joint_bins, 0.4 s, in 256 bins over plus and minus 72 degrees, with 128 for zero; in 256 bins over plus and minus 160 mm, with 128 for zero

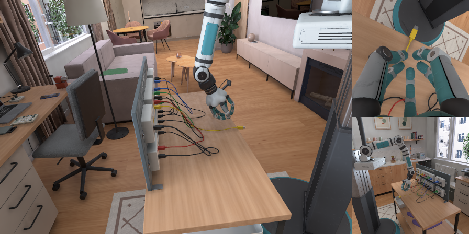R joints -23 70 97 -7 41 -66, 405 125 893, -39 -25 -89, -13 97 -21, 25, tips 0 -20 146, 19 -6 147, 12 17 146, -12 16 146, -19 -6 147. Torso joints 943. Base. Camera 146 1029 1410, 45 -75 -48, -88 -47 -9

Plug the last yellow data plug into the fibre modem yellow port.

128 140 115 127 136 113 40 128 128 128 128 128 128 128 128 128 128 128 128 128 128 128 128 128 128 128
